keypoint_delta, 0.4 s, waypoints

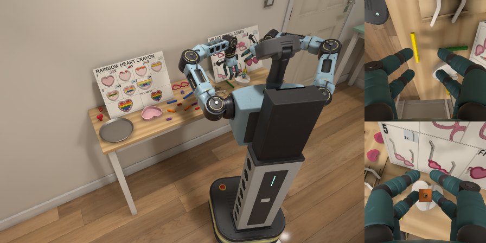R 379 734 1382, -45 77 45, 71 0 71, 12, tips 19 -14 131, 19 14 131, -19 16 131, -19 -16 131. L 272 780 1250, 16 99 6, -35 0 94, 33, tips 19 25 131, 19 -25 131, -19 -25 131, -19 25 131. Base. Camera 923, -3 68 73, 100 4 0

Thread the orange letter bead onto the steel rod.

R501504500496499498503499504t500501500i500500500m500490497r500510496 L500500500501500496498500504t500499500i500500500m500500500r500500500
